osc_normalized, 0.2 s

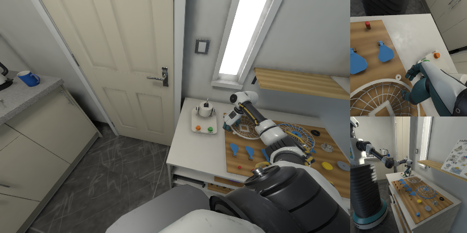R 342 -585 67, -6 -41 -91, 14 90 -42, 36, tips 15 22 124, 24 72 125, 7 72 125, -10 40 67, -21 39 60. Base. Head -26 47. Camera 70 -41 705, 60 -30 -74, -44 -90 0

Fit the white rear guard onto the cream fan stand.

[-0.002, -0.045, -0.109, 0.000, 0.000, 0.000, 0.26, 0.000, 0.000, 0.000, 0.000, 0.000, 0.000, 0.000, 0.000, 0.000, 0.000, 0.000, 0.000, 0.000, 0.000, 0.000, 0.000, 0.000, 0.000, 0.000, 0.000]
